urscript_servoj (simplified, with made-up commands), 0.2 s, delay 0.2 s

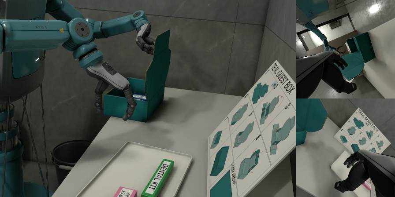R joints 81 62 -81 114 48 -69 64, 533 -284 107, -2 0 -100, 100 -8 -2, 60, tips 15 10 124, 21 84 125, 4 84 125. L joints 35 47 -13 96 109 -63 -133, 567 240 178, 83 -42 -37, 45 89 0, 58, tips 15 -10 124, 21 -83 125, 4 -83 125. Torso joints 269. Camera 746 -1101 456, -14 93 -34, 98 17 7
right: servoj([1.4224, 1.0749, -1.4126, 1.9966, 0.8329, -1.2116, 1.1134])
right: rq_move(96)
right: set_thumb([0.015, 0.010, 0.124])
right: set_index([0.021, 0.084, 0.125])
right: set_middle([0.004, 0.084, 0.125])
left: servoj([0.6032, 0.8176, -0.2287, 1.6762, 1.9046, -1.0952, -2.3184])
left: rq_move(101)
left: set_thumb([0.015, -0.010, 0.124])
left: set_index([0.021, -0.083, 0.125])
left: set_middle([0.004, -0.083, 0.125])
set_torso([0.269])

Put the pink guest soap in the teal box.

right: servoj([1.3923, 1.1666, -1.3848, 1.7313, 0.9833, -0.9819, 0.7868])
right: rq_move(103)
right: set_thumb([0.015, 0.011, 0.124])
right: set_index([0.021, 0.083, 0.125])
